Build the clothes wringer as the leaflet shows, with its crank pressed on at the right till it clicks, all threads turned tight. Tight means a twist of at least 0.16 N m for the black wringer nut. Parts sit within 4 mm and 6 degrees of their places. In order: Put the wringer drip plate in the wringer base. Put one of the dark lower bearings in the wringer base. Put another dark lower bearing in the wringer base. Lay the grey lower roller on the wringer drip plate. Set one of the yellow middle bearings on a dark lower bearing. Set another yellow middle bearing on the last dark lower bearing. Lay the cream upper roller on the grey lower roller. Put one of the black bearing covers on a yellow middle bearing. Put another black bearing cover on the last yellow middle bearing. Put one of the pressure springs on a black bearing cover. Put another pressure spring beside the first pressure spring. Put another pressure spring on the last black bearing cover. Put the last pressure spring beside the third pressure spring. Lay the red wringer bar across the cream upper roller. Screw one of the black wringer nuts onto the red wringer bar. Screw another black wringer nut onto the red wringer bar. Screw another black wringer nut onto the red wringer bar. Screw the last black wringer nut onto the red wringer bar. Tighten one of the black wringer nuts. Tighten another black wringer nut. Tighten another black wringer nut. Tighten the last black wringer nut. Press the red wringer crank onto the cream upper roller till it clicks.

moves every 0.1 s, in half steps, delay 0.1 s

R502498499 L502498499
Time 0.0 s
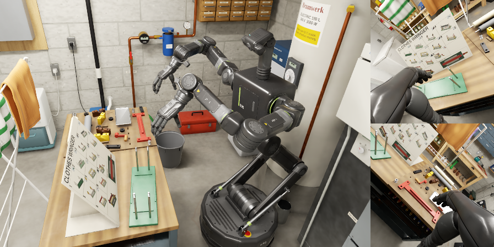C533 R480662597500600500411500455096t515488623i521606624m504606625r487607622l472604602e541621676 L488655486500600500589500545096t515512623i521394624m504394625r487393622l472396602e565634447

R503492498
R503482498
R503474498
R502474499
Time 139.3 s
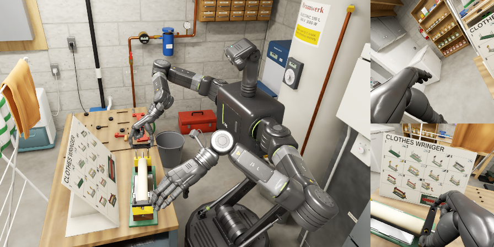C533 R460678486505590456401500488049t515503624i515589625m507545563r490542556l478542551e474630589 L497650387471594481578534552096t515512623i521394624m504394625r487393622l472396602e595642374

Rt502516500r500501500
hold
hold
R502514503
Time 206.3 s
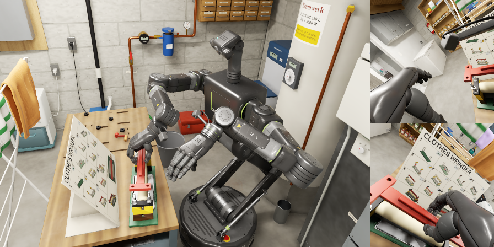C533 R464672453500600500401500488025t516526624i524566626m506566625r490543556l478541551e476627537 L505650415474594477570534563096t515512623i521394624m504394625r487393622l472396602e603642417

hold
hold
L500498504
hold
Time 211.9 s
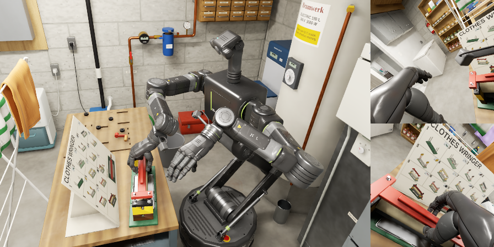C533 R464683453500600498401500486028t515523624i524565625m506566625r490540566l479539559e473634538 L505650415474594477570534563096t515512623i521394624m504394625r487393622l472396602e603642416

Rt502524493i498489497m499489496
Ri499488496m499488496r500500497
R500498504t502523493r500500497l501500498
Ri499488496l500500498
Rr500500497l500500498
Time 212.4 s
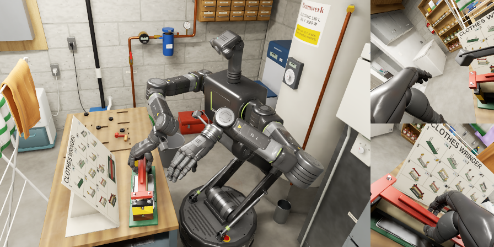C533 R464683453500600498401500486025t515525624i524565625m506565625r490540562l479539556e473634538 L505650415474594477570534563096t515512623i521394624m504394625r487393622l472396602e603642416

R502498503l500500498
R502500503r500501497l500501498
R502504503
R502508503
R502512503r499501499l500501499
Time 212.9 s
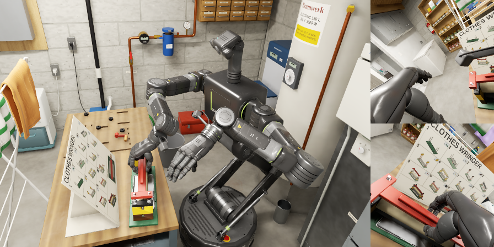C533 R464683453500600498401500486024t515525624i524565625m506565625r491541558l479540553e473634538 L505650415474594477570535563096t515512623i521394624m504394625r487393622l472396602e603642416

hold
R500498504
Ri498489497r500501499l500501499
hold
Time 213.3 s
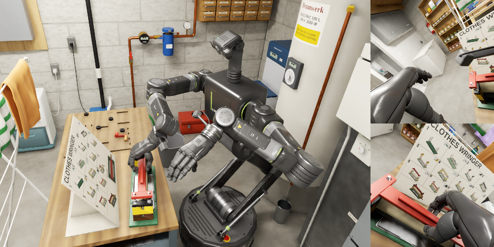C533 R464683453500600498401500486025t515525624i524565625m506565625r490542557l478541552e473634537 L505650415475594477570534563096t515512623i521394624m504394625r487393622l472396602e603642416

hold
R503494505
hold
hold
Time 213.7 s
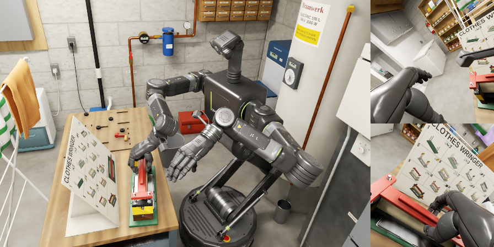C533 R464683453500600498401500486025t515525624i523565625m506565625r490542556l478542551e473634538 L505650415474594477570534563096t515512623i521394624m504394625r487393622l472396602e603642416

R502498503
hold
R502500503
R502502503
R502502503
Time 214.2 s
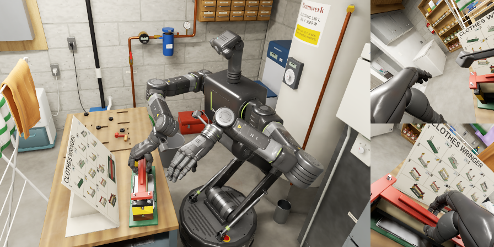C533 R464684453500600498401500486025t515525624i523565625m506565625r490542556l478542551e473634537 L505650415474594477570534563096t515512623i521394624m504394625r487393622l472396602e603642416

R500502504
hold
hold
hold
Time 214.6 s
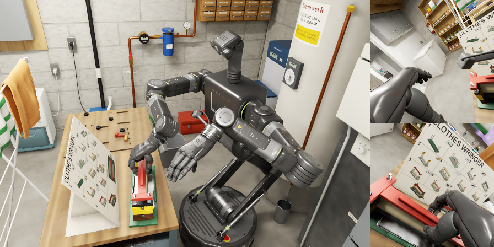C533 R464685453500600498401500486025t515525624i523565625m506565625r490542556l478542551e473635537 L505650415474594477570534563096t515512623i521394624m504394625r487393622l472396602e603642416

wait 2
R502494503
hold
R502494503
hold
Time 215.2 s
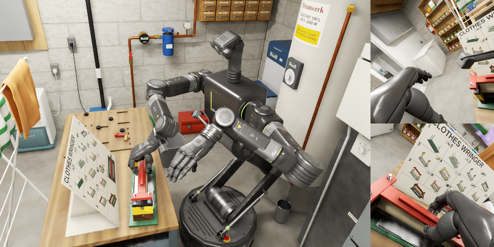C533 R464684453500600498401500486025t515525624i523565625m506565625r490542556l478542551e473635537 L505650415474594477570534563096t515512623i521394624m504394625r487393622l472396602e603642416

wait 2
R501498506t501517495i499491497m500491496r500501500
Rt500506499i500497499m500497499
Rt500499500i500501500m500501500r500499500
Rt500499500r500499500
Rt500499500i500502500m500502500
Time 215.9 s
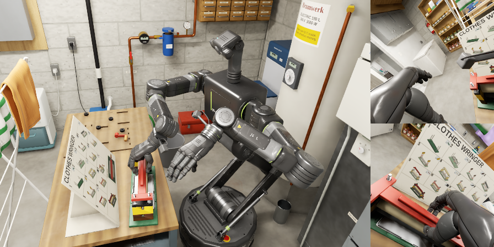C533 R464684453500600498401500486028t515523624i523566625m506566625r490542556l478542551e473635537 L505650415474594477570534563096t515512623i521394624m504394625r487393622l472396602e603642416

Rt500498500i500502500m500502500
Rt500495500i500506500m500507500r500500501l500499501
Rt500493500i500508500m500508500r500498503
Rt500496500m500507500r500499506l501498505
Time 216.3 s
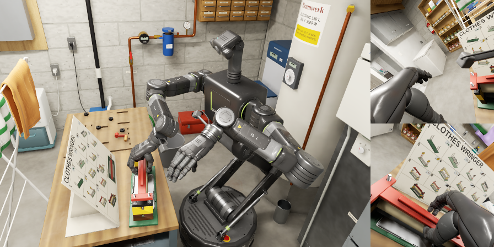C533 R464684453500600498401500486035t515520624i523570625m506571625r490542557l478541551e473635537 L505650415474594477570534563096t515512623i521394624m504394625r487393622l472396602e603642416

Ri500504500l501499503
Rr500500503l501499506
Rr500500502
Rr500500502l500499504
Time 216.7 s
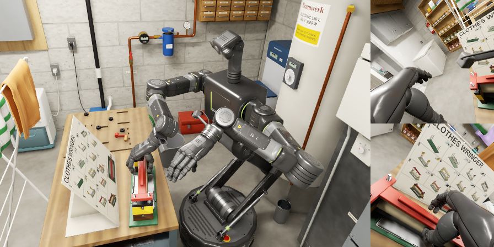C533 R464684453500600498401500486044t515517624i523576625m506576625r490540562l479540557e473635537 L505650415474594477570534563096t515512623i521394624m504394625r487393622l472396602e603642416

Rr500500502
Rr500500502
Rr500500502
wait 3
R500500504
R502502503
hold
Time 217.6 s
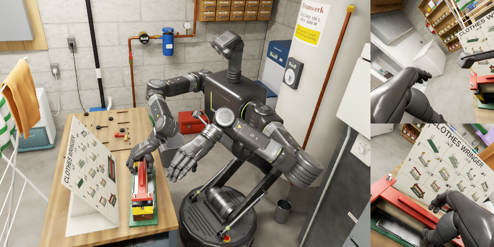C533 R464684453500600498401500486044t515517624i523576625m506576625r490540566l478539560e473635537 L505650415474594477570534563096t515512623i521394624m504394625r487393622l472396602e603642416

hold
hold
R500476504
R500454507t500503500i500498500m500498500
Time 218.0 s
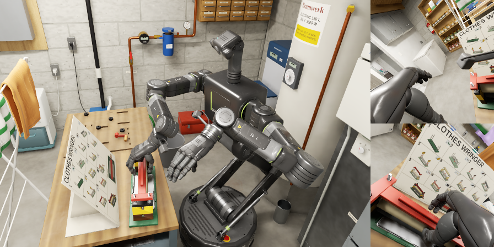C533 R464685453500600498401500486044t515517624i523576625m506576625r490540566l478539560e473635537 L505650415474594477570534563096t515512623i521394624m504394625r487393622l472396602e603642416

R494444518500502500500t501506499m500497499
R492452529t500502500m500498500
R485466540500504500500t501506499i500497500m500497499
R479478550500506500500t500499500i500499500m501500500
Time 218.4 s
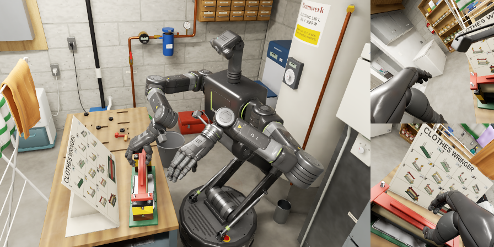C533 R463674456500600498401500487038t515521624i523574625m506574625r490540566l478539560e472630539 L505650415474594477570534563096t515512623i521394624m504394625r487393622l472396602e603642416

R469486568500510500500e474486537
R462486587500512500500i500501500m500501501
R455490600500512500500
R455496600502512499500
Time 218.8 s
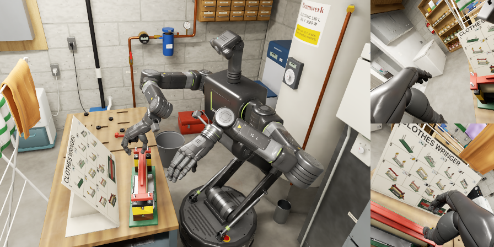C533 R456671470499600498400499494038t515521624i523573625m507574625r490540566l478539560e465627550 L505650415474594477570534563096t515512623i521394624m504394625r487393622l472396602e603642416

R462500584502510499500
R471502567502510499500
R478506553502508499500
R480508552500506500500e490500530
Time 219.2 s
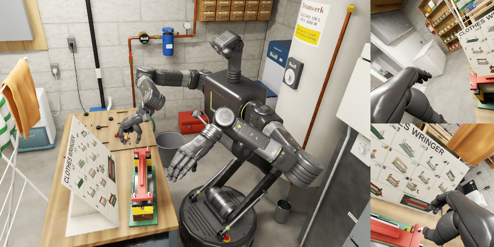C533 R448672486500600499400500502038t515520624i523573625m506574626r490540566l478539560e457629565 L505650415474594477570534563096t515512623i521394624m504394625r487393622l472396602e604642416

R472512566500508500500
R462516584500510500500
R456524597502512499500
R454524601500514500500
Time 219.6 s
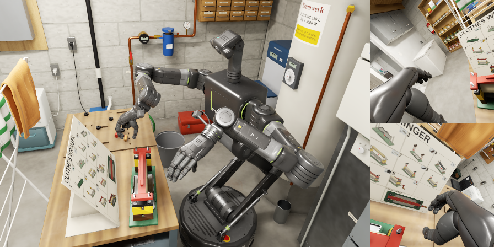C533 R442675500500600499400500508038t515520624i523573625m506574626r490540566l478539560e454630577 L505650415474594477570534563096t515512623i521394624m504394625r487393622l472396602e604642417

R455526603500514500500e491514578
R455524603500512500500e496512575
R455524603502512499500e501512574
R455524603502514499500
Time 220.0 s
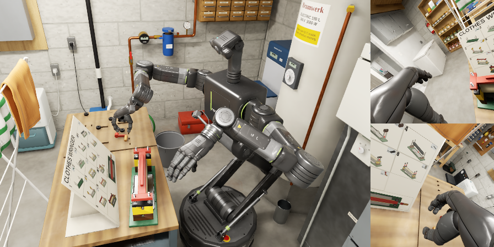C533 R432680521500600499401500517038t515520624i523573625m506574626r490540566l478539560e451633596 L505650415474594477570534563096t515512623i521394624m504394625r487393622l472396602e604642417

R455524603500514500500
R453526604500514500500
R453526604501512502500e517514567
R454524601501512502500e520510563
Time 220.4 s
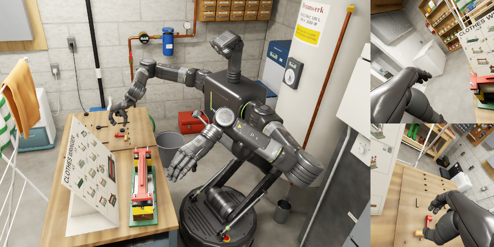C533 R422685542500600499404500527038t515520624i523573625m506574626r490540566l478539560e454637614 L505650415474594477570534563096t515512623i521394624m504394625r487393622l472396602e604642417

R455522603500514500500e522510559
R455524603502514499500e522512552
R454524601500512500500
R452526602500514500500
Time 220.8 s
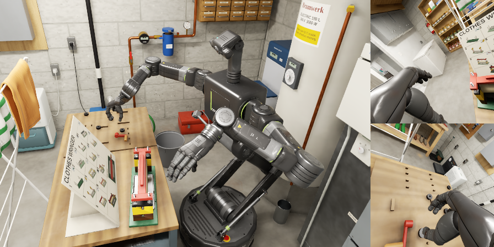C533 R413690562500600500406500535038t515520624i523573625m506574626r490540566l478539560e459640630 L505650415474594477570535563096t515512623i521394624m504394625r487393622l472396602e604642417

R453526604500514500500
R455524600501512502500
R457524599501512502500
R460522592500512500500
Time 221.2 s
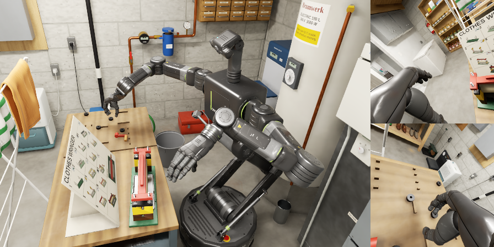C533 R403696583500600500410500544038t515520624i523573625m506574626r490540566l478539560e466643641 L505650415474594477570534563096t515512623i521394624m504394625r487393622l472396602e604642417

R466518575500510500500
R476512552500508500500
R489506528
R497502511
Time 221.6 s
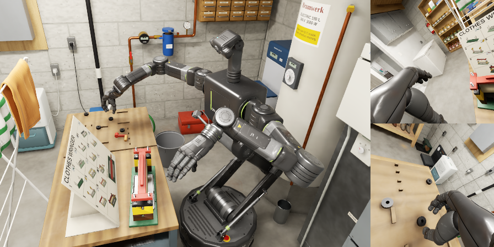C533 R396699596501600500413500550038t515520624i523573625m506574626r490540566l478539560e470644646 L505650415474594477570534563096t515512623i521394624m504394625r487393622l472396602e604642417

hold
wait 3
R501502502
hold
Re492492491
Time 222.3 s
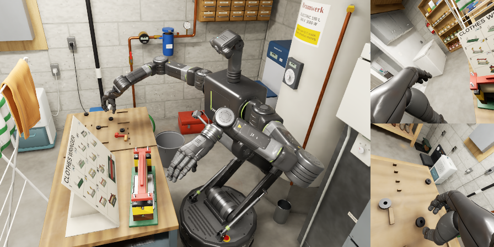C533 R396699597500600500413500550038t515520624i523573625m506574626r490540566l478539560e470644646 L505650415474594477570534563096t515512623i521394624m504394625r487393622l472396602e604642417

R501500502
hold
hold
R499518503
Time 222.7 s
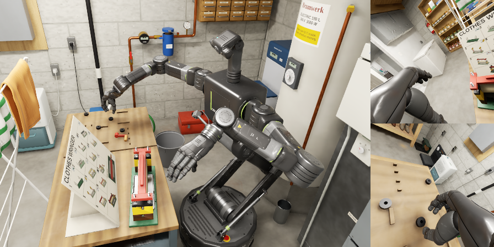C533 R396699596500600500413500550038t515520624i523573625m506574626r490540566l478539560e470643646 L505650415474594477570534563096t515512623i521394624m504394625r487393622l472396602e604642417

R499536503
R499548503
R499544503t500502500i500498500m500496499
R501538502t500504500i500495500m500494499
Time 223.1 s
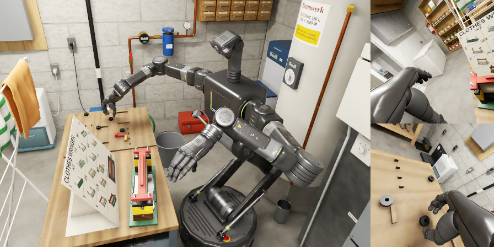C533 R396706596501600500413500550038t515520624i523573625m506574626r490540566l478539560e470645645 L505650415474594477570534563096t515512623i521394624m504394625r487393622l472396602e604642417

R501530502m500495500
R501520502t500504500i500495500m500496500 L502498503
Ri500495500m500496500
Rt500503500i500495500m500495500
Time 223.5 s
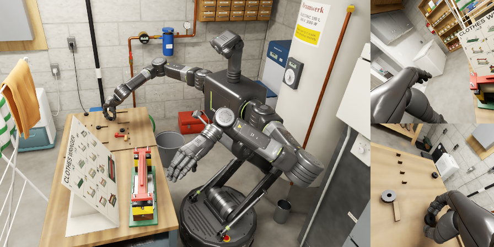C533 R396712596500600500413500550028t515525624i523568625m506567625r490540566l478539560e469646644 L505650415474594477570534563096t515512623i521394624m504394625r487393622l472396602e604642417

Rt500503500i500495500m500495500
Rt500503500i500495500m500495500
Rt500499500i500495500m501500500
Rt500504499i500499499m500499499
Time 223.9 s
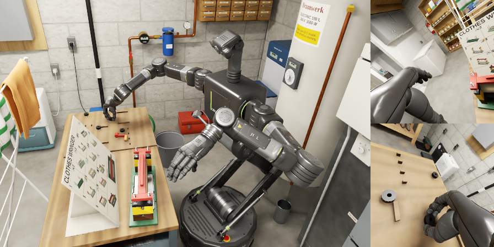C533 R396712596500600500413500550022t515526624i524562626m506563626r490540566l478539560e469646644 L505650415474594477570534563096t515512623i521394624m504394625r487393622l472396602e604642417

Rt501511497i499497498m500496498r500500498l501501498
Rt501517496i499496498m499493497r500500497
Rt501512498m500495498l501500497
Rm500494498r500500497l500500497
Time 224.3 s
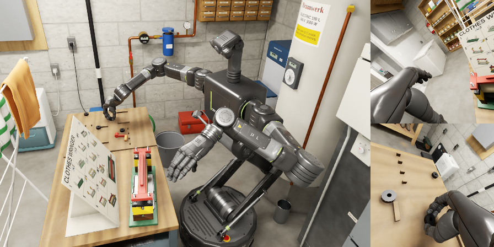C533 R396712596500600500413500550020t516528624i524563625m506563625r490540564l479540558e469646644 L505650415474594477570534563096t515512623i521394624m504394625r487393622l472396602e604642417

R501490502i499494499r500500497
R503470501t500511497i499494498r500500497l500500498
R509456488498494501500r500500497l501501498
R520460464498488501500t500512497i499494498l501501498
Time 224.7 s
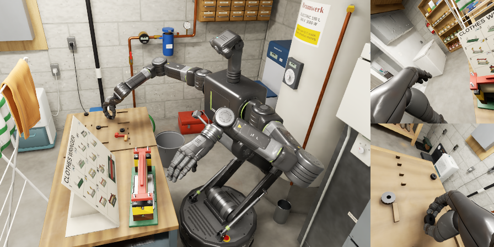C533 R396708596500600500413500550020t516528624i524562625m507563625r490540560l479540555e469646645 L505650415474594477570534563096t515512623i521394624m504394625r487393622l472396602e604642417

R532466441500480500500r500501497l500501498
R541470421502474499500t501513496m499493497l500500498e479488473
R546470411500472500500l500500498e475486466
R549470407500470500500i499493498r499501499l500501499
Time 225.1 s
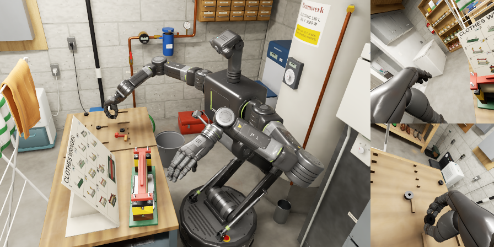C533 R403701582500600500407500536019t516528624i524562625m506563625r491541557l479541552e468644644 L505650415474594477570534563096t515512623i521394624m504394625r487393622l472396602e604642417

R550472409500470500500t500513496l500501499
R550472409499470498500r499501499
R549470407499470498500t500514496r500501499
R549470407499470498500r500502499e466482441
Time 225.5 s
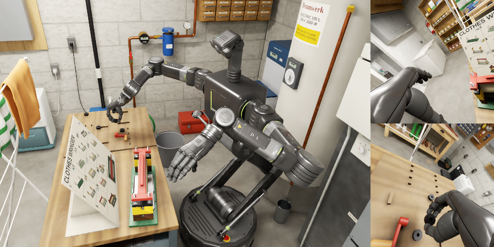C533 R414694560500600501401500513019t515528624i524562625m506563625r490542556l478541551e462642635 L505650415474594477570534563096t515512623i521394624m504394625r487393622l472396602e604642417

R549470407498470501500t501515496m500492497
R550470409500470500500i499492498
R548470410500470500500
R549468407499470498500e472480423
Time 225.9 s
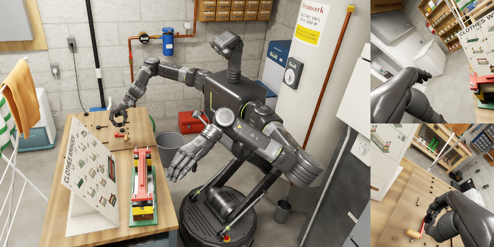C533 R424688541500600501400500491019t515528624i524562625m506562625r490543556l478542551e457639624 L505650415474594477570534563096t515512623i521394624m504394625r487393622l472396602e604642416

R549468407499472498500e474480420
R549468407500470500500e478480417
R550472409500470500500e482482413
R550470409498470501500e486482412
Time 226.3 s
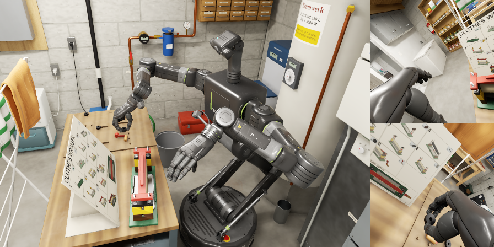C533 R433682523500600501404500473019t515528624i524562625m506562625r490543556l478542551e454636613 L505650415474594477570534563096t515512623i521394624m504394625r487393622l472396602e604642417

R550470409497470499500e491482412
R550470409499470498500
R546468411498472501500
R546472414498472501500
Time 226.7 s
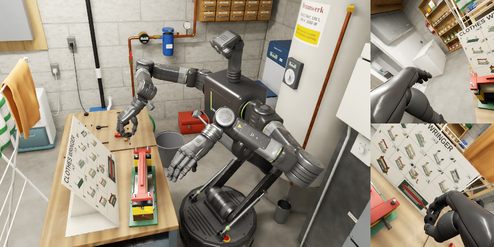C533 R444676503500600501412501453019t515528624i524562625m506562625r490543556l478542551e452632598 L505650415474594477570535563096t515512623i521394624m504394625r487393622l472396602e604642417

R540474427500476500500
R531480444499482498500e508486436
R520488467497488499500
R508494490
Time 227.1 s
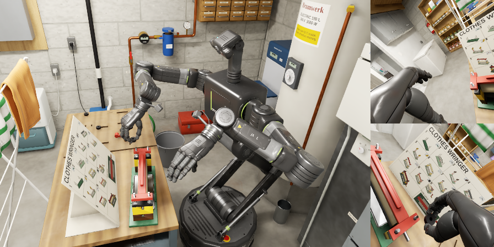C533 R451671489500600501420501440019t515528624i524562625m506562625r490543556l478542551e453629584 L505650415474594477570534563096t515512623i521394624m504394625r487393622l472396602e604642417

hold
R500500504
hold
R503500501
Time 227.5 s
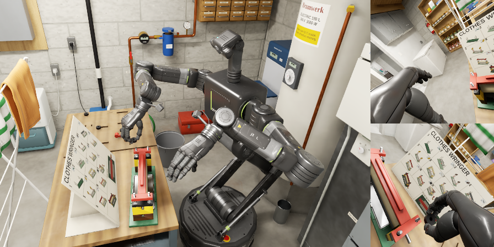C533 R451671488500600500421500439019t515528624i524562625m506562625r490543556l478542551e453629583 L505650415474594477570534563096t515512623i521394624m504394625r487393622l472396602e604642417

R509508492
R516516483
R514520484
R507518493
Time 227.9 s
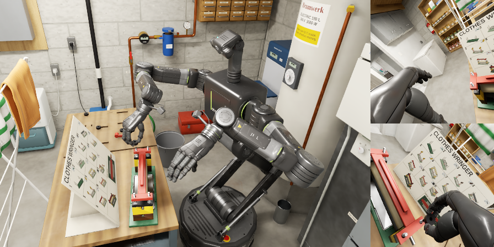C533 R454674485500600500421500439019t515528624i524562625m506562625r490543556l478542551e453630579 L505650415474594477570534563096t515512623i521394624m504394625r487393622l472396602e604642417

R504516502500500500500
R501516506
R500514504
R499514503
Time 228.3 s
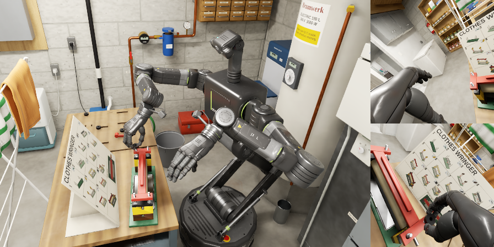C533 R454677485500600500421500439019t515528624i524562625m506562625r490543556l478542551e453631579 L505650415474594477570534563096t515512623i521394624m504394625r487393622l472396602e604642417

R501508502
hold
hold
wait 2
R502498503
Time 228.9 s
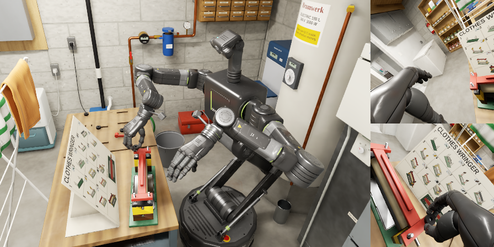C533 R454679485500600500421500439019t515528624i524561625m506562625r490543556l478542551e453632579 L505650415474594477570534563096t515512623i521394624m504394625r487393622l472396602e604642417

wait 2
R502496503t500511497i498494498m500495498
Rt500504499i499498499m500498499
Rt500499500i500501500m500501500
Rt500499500i501501500m500501500
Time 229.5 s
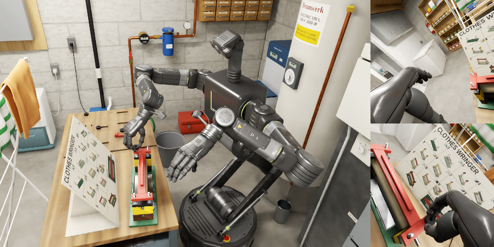C533 R454678485500600500421500439020t515528624i523562625m506563625r490543556l478542551e453632579 L505650415474594477570534563096t515512623i521394624m504394625r487393622l472396602e604642417

Rt500498500i500502500m500502500
R499494503t501498500i500502500m500502500
R500476504t501495500i500507500m500506500r500499501l500499501
R497456507t500497500i500505500m500504500r500499502l500498502
